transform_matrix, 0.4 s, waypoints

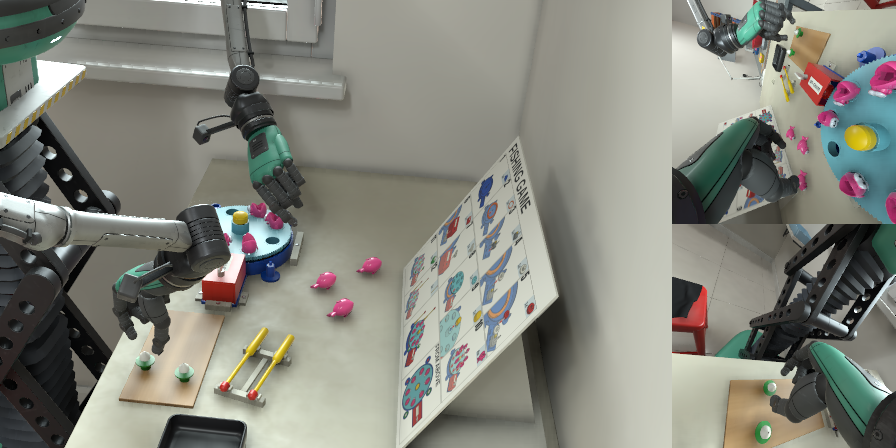R 253 -182 835, 1 1 -100, -89 46 0, 20, tips 15 23 124, 16 71 125, 6 43 74, -10 40 66, -21 39 60. L 399 131 881, 61 1 -80, -5 100 -3, 29, tips 15 -16 124, 15 -77 125, 6 -43 74, -10 -40 66, -22 -39 60. Base. Camera 597 -1025 1549, -9 86 -51, 99 14 5
right matrix: -0.464 -0.886 0.006 0.253 -0.886 0.464 0.008 -0.182 -0.010 -0.002 -1.000 0.835; gripper: 0.020; thumb: 0.015 0.023 0.124; index: 0.016 0.071 0.125; middle: 0.006 0.043 0.074; ring: -0.010 0.040 0.066; little: -0.021 0.039 0.060
left matrix: -0.794 -0.053 0.606 0.399 -0.061 0.998 0.008 0.131 -0.605 -0.031 -0.795 0.881; gripper: 0.029; thumb: 0.015 -0.016 0.124; index: 0.015 -0.077 0.125; middle: 0.006 -0.043 0.074; ring: -0.010 -0.040 0.066; little: -0.022 -0.039 0.060
base: 0.000 0.000 0.000

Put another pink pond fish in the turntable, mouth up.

right matrix: -0.464 -0.886 0.006 0.252 -0.886 0.464 0.008 -0.181 -0.010 -0.001 -1.000 0.835; thumb: 0.015 0.022 0.124; index: 0.015 0.071 0.125; middle: 0.006 0.044 0.075; ring: -0.010 0.040 0.067; little: -0.021 0.039 0.059
left matrix: -0.912 -0.359 0.200 0.489 -0.354 0.933 0.061 0.134 -0.209 -0.015 -0.978 0.871; thumb: 0.015 -0.017 0.124; middle: 0.006 -0.043 0.073; ring: -0.010 -0.040 0.065; little: -0.021 -0.039 0.059
